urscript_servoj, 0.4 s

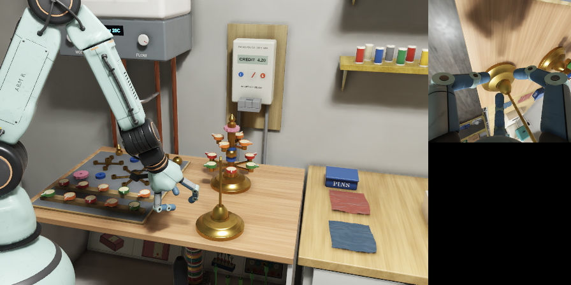R joints 58 16 140 105 19 -128, 240 -325 97, 39 -23 -89, 78 -43 45, 48, tips 0 -26 135, 30 17 138, -30 17 138. Torso joints 252. Base. Camera -695 -660 676, 90 23 -38, 25 -97 0
servoj([1.0090, 0.2723, 2.4384, 1.8341, 0.3371, -2.2406])
rq_move(169)
set_thumb([0.000, -0.026, 0.135])
set_index([0.030, 0.017, 0.138])
set_middle([-0.030, 0.017, 0.138])
set_torso([0.252])
set_base([0.000, 0.000, 0.0000])

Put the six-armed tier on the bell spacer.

servoj([0.7527, 0.2458, 2.4731, 1.8138, 0.3426, -2.2884])
rq_move(204)
set_thumb([0.000, -0.026, 0.133])
set_index([0.015, 0.009, 0.133])
set_middle([-0.016, 0.009, 0.133])
set_base([0.000, 0.000, -0.0001])
